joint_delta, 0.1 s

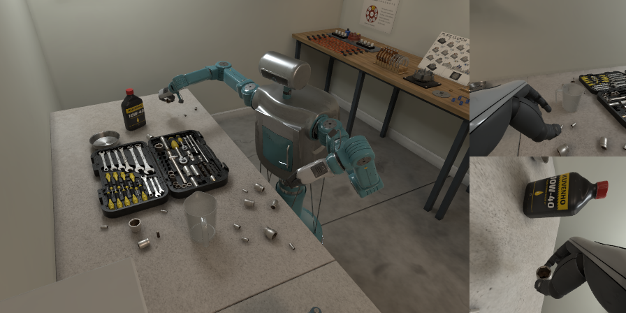R joints 87 106 -73 109 43 -88 33, 329 -702 957, -44 -48 -76, 74 -67 -1, 14, tips 15 26 124, 15 66 125, 7 45 63. L joints 86 62 -16 81 97 -101 27, 519 394 1143, -6 -61 -79, -100 9 0, 17, tips 15 -24 124, 15 -70 126, 7 -43 74. Torso joints 192. Base. Camera 1190 894 1807, -53 -62 -57, -76 65 1

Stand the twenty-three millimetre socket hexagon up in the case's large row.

R539501524531565510480486t501514497i503485496m500500500 L501500500500500500500499t500500500i500501500m500500500
